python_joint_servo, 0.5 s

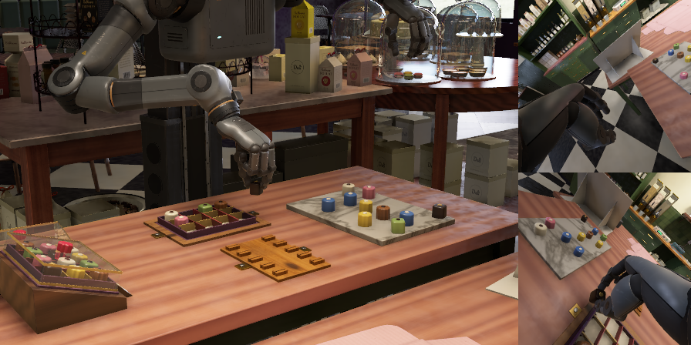R joints -13 48 -11 127 27 -61 27, 475 -306 79, 2 1 -100, 99 11 2, 8, tips 17 28 123, 25 61 125, 6 45 65, -13 41 58. L joints 66 111 -59 132 -98 56 -131, 451 244 291, 0 0 -100, -100 0 0, 32, tips 17 -23 124, 26 -71 125, 6 -71 124, -15 -72 121. Torso joints 752. Camera 1509 -1359 506, -67 69 -27, 72 70 -1
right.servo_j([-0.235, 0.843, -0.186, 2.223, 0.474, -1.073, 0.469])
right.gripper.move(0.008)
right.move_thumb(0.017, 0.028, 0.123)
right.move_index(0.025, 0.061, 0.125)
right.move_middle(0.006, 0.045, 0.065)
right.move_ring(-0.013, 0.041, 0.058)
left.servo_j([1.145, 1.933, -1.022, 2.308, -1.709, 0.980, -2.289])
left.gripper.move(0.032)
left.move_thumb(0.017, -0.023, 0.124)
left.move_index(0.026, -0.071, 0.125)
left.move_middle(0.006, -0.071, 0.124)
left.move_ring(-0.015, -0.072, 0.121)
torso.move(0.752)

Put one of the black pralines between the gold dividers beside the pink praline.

right.servo_j([-0.392, 0.762, -0.035, 2.243, 0.304, -1.145, 0.681])
right.gripper.move(0.000)
right.move_thumb(0.018, 0.033, 0.122)
right.move_index(0.025, 0.055, 0.123)
right.move_ring(-0.013, 0.042, 0.058)
left.move_ring(-0.015, -0.071, 0.121)
